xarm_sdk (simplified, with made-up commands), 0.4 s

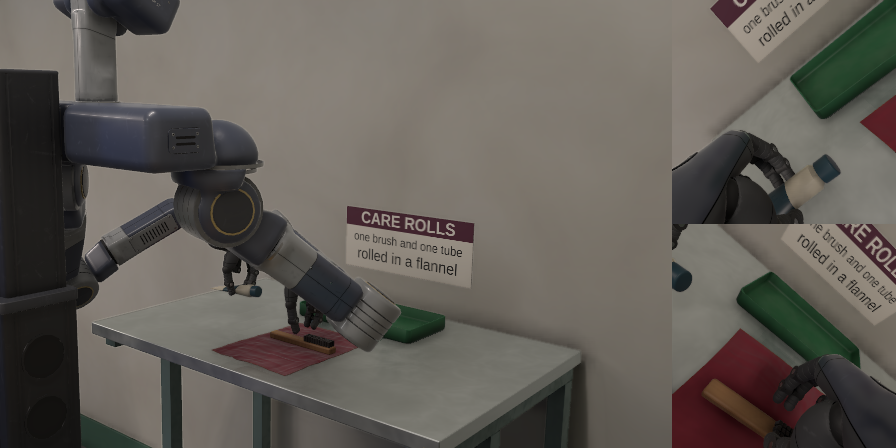R 492 -14 46, 0 0 -100, 100 3 0, 30, tips 15 24 125, 24 69 126, 6 70 126, -10 40 65, -22 39 59. L 536 217 73, 0 0 -100, -100 1 0, 27, tips 14 -24 124, 23 -66 125, 6 -67 125, -10 -43 56, -22 -42 51. Base. Camera -656 -1017 521, 77 62 -17, 63 -78 2
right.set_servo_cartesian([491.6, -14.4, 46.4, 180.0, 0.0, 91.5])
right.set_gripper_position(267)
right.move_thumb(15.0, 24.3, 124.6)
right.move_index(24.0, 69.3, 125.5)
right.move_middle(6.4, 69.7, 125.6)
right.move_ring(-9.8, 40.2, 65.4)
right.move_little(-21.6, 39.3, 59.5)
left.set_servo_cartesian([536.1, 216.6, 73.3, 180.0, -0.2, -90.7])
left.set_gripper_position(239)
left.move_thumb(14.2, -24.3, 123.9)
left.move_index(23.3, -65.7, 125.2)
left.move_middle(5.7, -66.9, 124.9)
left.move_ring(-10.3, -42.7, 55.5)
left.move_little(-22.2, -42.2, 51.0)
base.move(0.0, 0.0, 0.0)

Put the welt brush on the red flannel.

right.set_servo_cartesian([498.5, -86.5, 61.9, 180.0, 0.2, 104.2])
right.set_gripper_position(270)
right.move_thumb(15.2, 24.4, 124.6)
right.move_index(23.9, 68.8, 125.5)
right.move_middle(6.4, 69.8, 125.6)
right.move_ring(-9.8, 40.3, 66.2)
right.move_little(-21.5, 39.5, 59.4)
left.set_servo_cartesian([535.7, 146.7, 70.6, 180.1, -0.3, -92.0])
left.set_gripper_position(108)
left.move_thumb(14.9, -34.3, 121.9)
left.move_index(22.9, -61.9, 124.3)
left.move_middle(6.3, -61.8, 123.4)
left.move_ring(-10.4, -42.9, 55.2)
left.move_little(-21.8, -42.3, 51.2)
base.move(-0.2, 0.0, 0.0)
